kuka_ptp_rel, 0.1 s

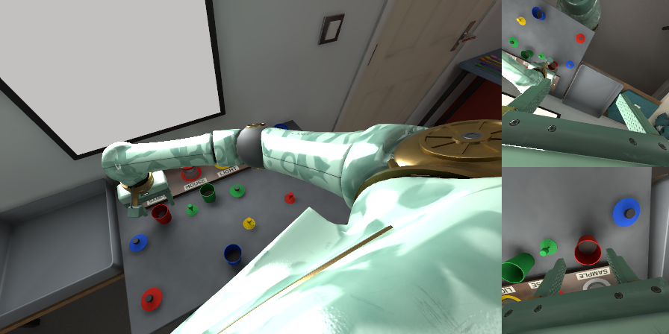R joints 60 8 -74 69 89 -106 105, 484 -32 79, 0 0 -100, 26 97 0, 67. L joints 139 34 -111 106 162 -107 98, 385 149 470, 0 0 -100, 0 100 0, 110. Torso joints 441. Base. Head -41 52. Camera 92 -49 631, 46 -41 -79, -66 -75 0

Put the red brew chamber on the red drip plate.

R: PTP_REL {A1 -0.04, A2 -0.15, A3 -0.06, A4 -0.03, A5 -0.07, A6 0.01, A7 0.14}
L: PTP_REL {A1 0.00, A2 0.06, A3 0.00, A4 0.02, A5 -0.01, A6 -0.01, A7 -0.02}
